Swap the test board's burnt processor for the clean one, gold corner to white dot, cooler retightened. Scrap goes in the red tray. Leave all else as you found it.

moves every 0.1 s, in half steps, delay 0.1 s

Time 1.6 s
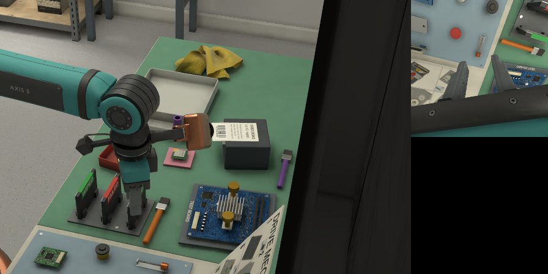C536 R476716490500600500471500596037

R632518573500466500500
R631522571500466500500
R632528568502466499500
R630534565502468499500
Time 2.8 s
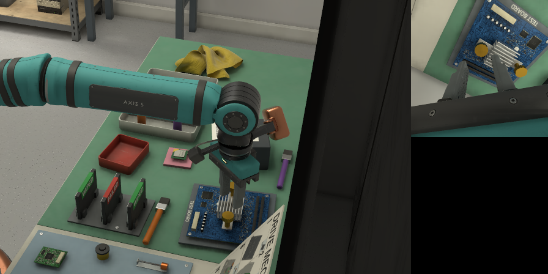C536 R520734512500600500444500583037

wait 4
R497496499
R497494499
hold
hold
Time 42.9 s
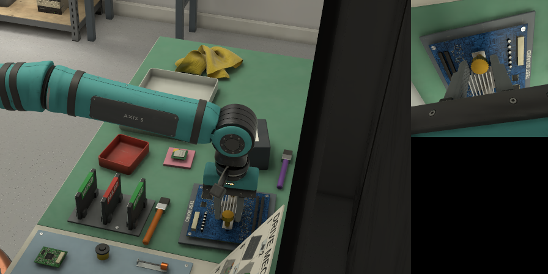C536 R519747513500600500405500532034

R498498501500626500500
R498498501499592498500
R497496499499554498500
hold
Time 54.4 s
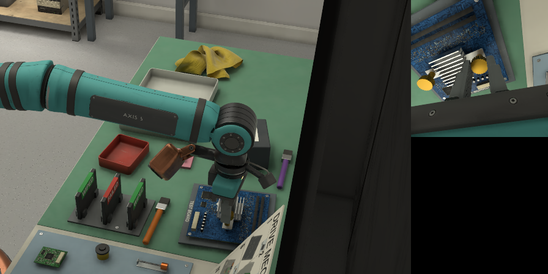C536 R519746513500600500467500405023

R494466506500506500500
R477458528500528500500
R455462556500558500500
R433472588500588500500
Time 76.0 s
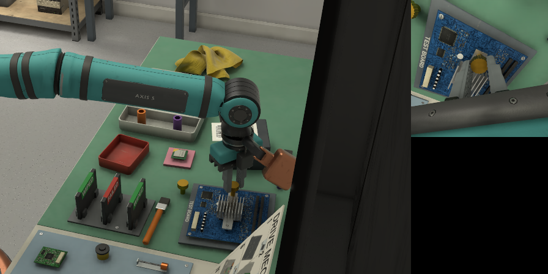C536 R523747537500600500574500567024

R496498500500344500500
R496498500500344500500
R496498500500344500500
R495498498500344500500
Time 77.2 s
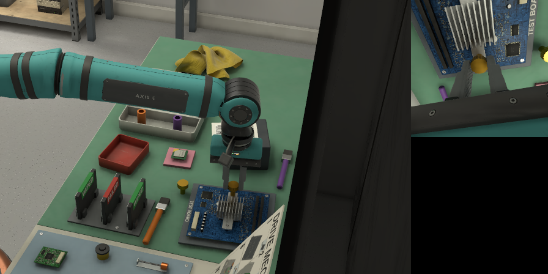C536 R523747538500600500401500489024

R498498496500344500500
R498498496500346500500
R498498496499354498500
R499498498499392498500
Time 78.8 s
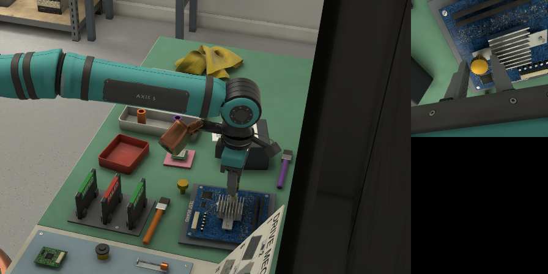C536 R523747537500600500474500403034

R497496499500630500500
R497496499502646499500
R499498498502652499500
R496498497502654499500
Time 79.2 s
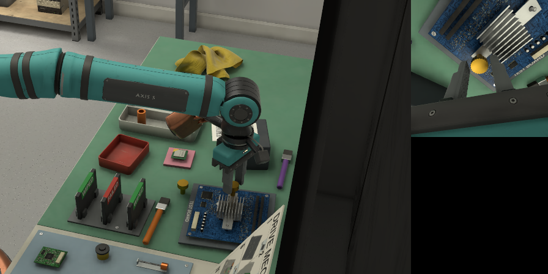C536 R523747538500600500421499439034

R496498497500656500500
R497496499500656500500
R497496499499656498500
R497496499499654498500
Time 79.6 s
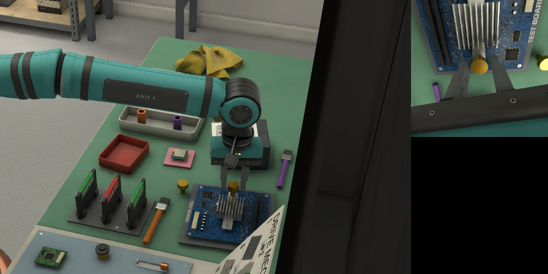C536 R523747537499600500400499508034

R497496499499654498500
R497496499501654497500
R499498498501656497500
R497498499499656498500
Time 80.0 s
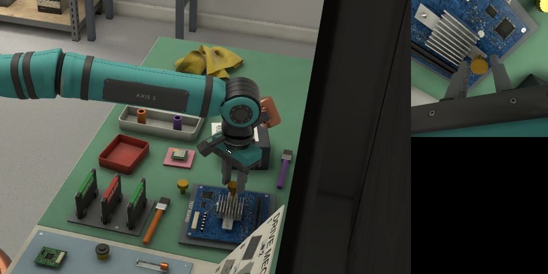C536 R523747537499600500447500585034

R497498499500656500500
R497498499500654500500
R497496499499654498500
R497496499499654498500
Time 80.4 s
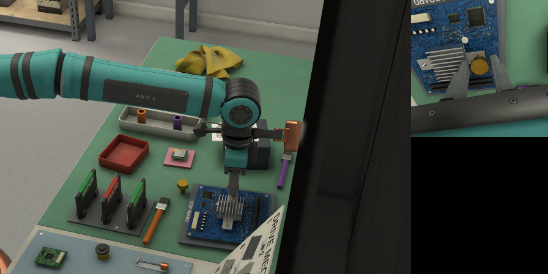C536 R523747537499600500527500596034

R497496499499654498500
R499496498500656500500
R499498498500656500500
R499498498498656501500
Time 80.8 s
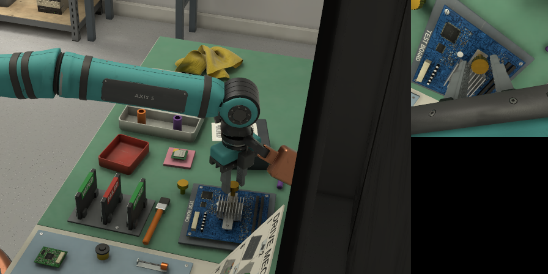C536 R523747537500600500590499544034

R497498499498654501500
R497496499501646502500
R497496499500608500500
R497496499500564500500
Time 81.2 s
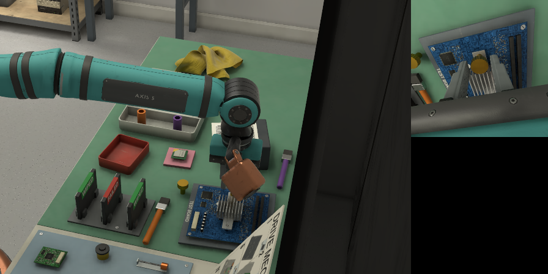C536 R523747537500600500594500465034

hold
R497498499501508502467
hold
hold
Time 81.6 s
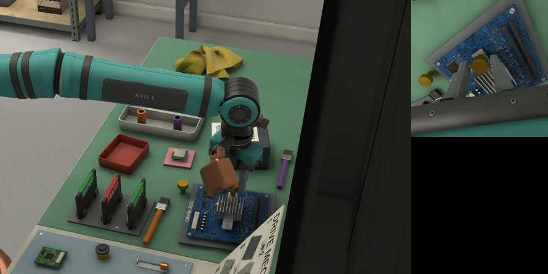C536 R523747537500600500585500448024

hold
R497498499500492500500
R497498499500454500500
R497498499500408500500
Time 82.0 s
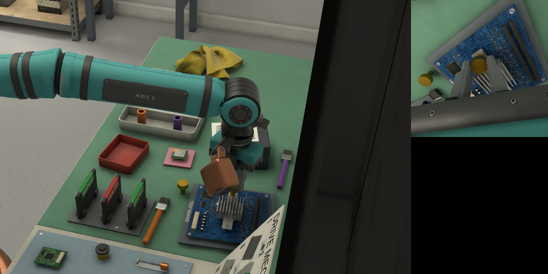C536 R523747537500600500588500452024

R497498499500370500500
R497498499500354500500
R497498499500348500500
R497498499500346500500
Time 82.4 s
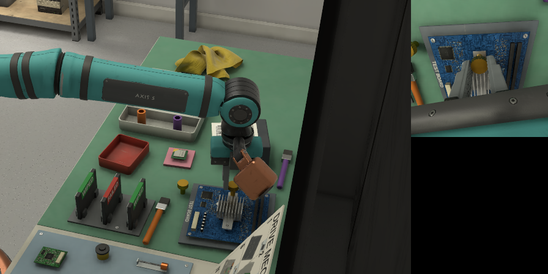C536 R523747537500600500597500522024

R497498499500344500500
R497498499500344500500
R497498499500346500500
R497498499500346500500
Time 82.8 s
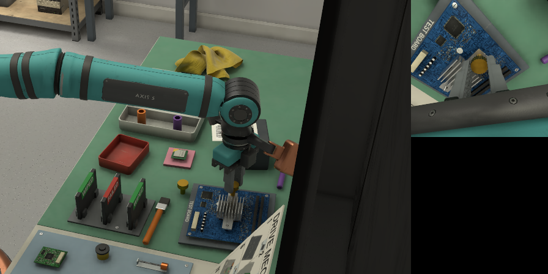C536 R523747537500600500549500587024

R497498499500346500500
R497498499500344500500
R497498499500344500500
R496498497500344500500
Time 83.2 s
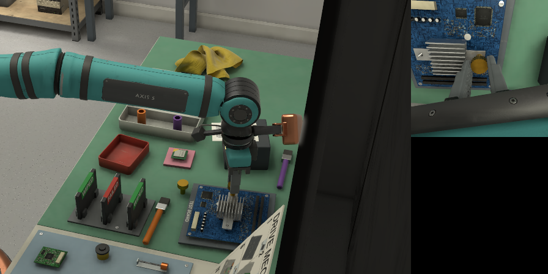C536 R523747537500600500468500595024

R496498497500346500500
R496498497500346500500
R497498499500346500500
R497498499500344500500
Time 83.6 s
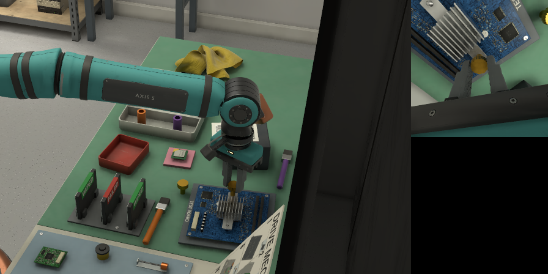C536 R523747538500600500408500540024

R497498499500344500500
R497498499500344500500
R497498499500346500500
R497498499500346500500
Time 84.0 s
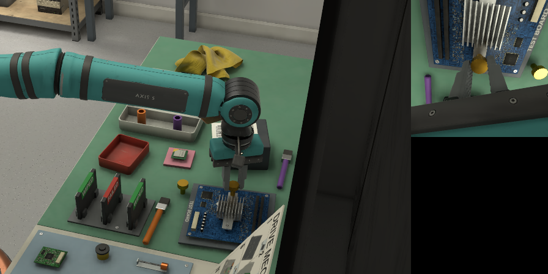C536 R523747538500600500409500459024

R499498498500346500500
R499498498500352500500
R499498498500390500500
hold
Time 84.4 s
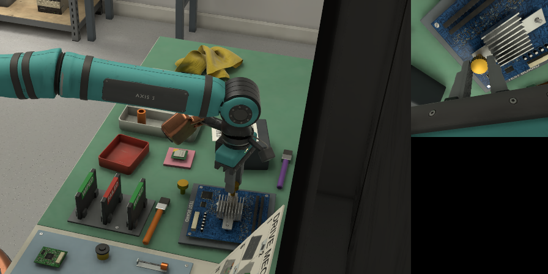C536 R523747537500600500458500409024

hold
hold
hold
hold
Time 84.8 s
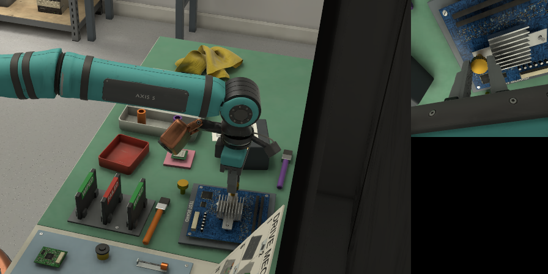C536 R523747537500600500475500403024

R497498499
hold
hold
hold
R497496499500500500500
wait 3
R497496499500500500510
R497496499500500500509
hold
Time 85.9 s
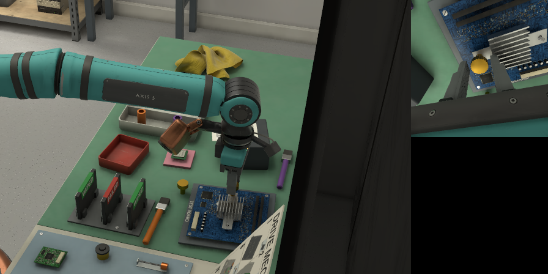C536 R523747538500600500475500403034

R499498498500528500500
R499498498500574500500
R499498498500616500500
R497498499500642500500
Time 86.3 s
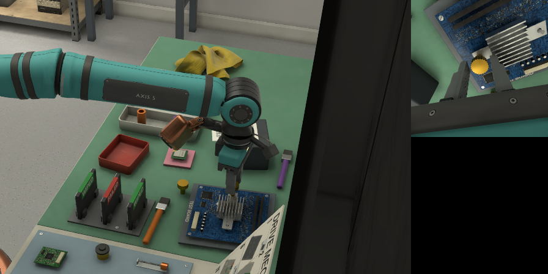C536 R523747537499600500449500414033

R497496499499650498500
R496496497499654498500
R496496497501654497500
R496498497502656499500
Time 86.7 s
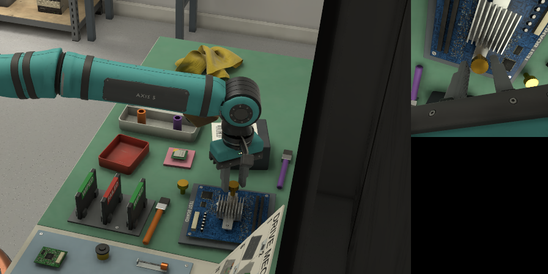C536 R523747537500600499402499478033

R497498499502656499500
R499498498502656499500
R499496498499654498500
R497496499499654498500
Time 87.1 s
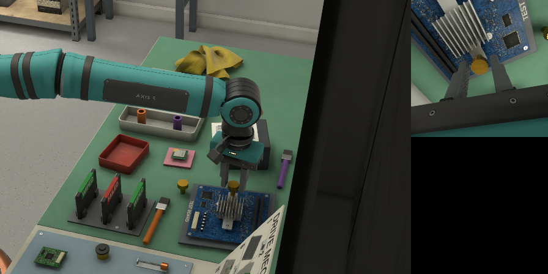C536 R523747537499600500419500558033

R497496499499654498500
R497496499499656498500
R497496499499656498500
R497498499500656500500
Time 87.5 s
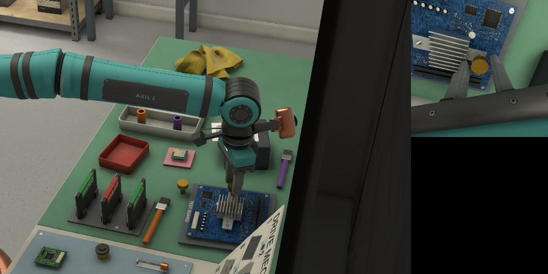C536 R523747537500600500488500599033

R497498499500654500500
R497498499500654500500
R497496499499654498500
R497496499499656498500
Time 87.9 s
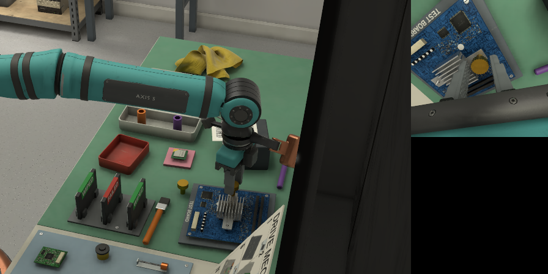C536 R523747537500600500566500576033

R497496499498656501500
R499498498500656500500
R499498498498654501500
R497498499500654500500
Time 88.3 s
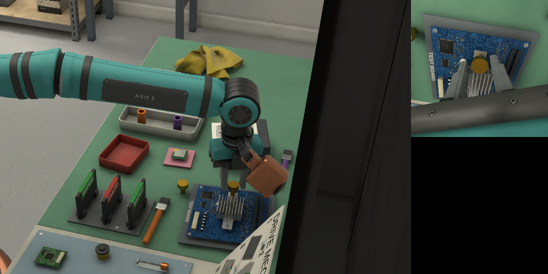C536 R523747537500600500600500502033

R497496499500626500500
R497496499500580500500
hold
R497498499501512502467
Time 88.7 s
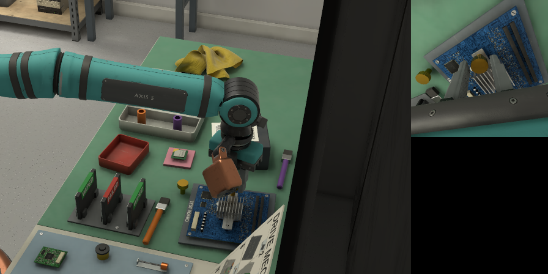C536 R523747537500600500586500450033

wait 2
R497498499500500500500
hold
R497498499500472500500
R497498499500426500500
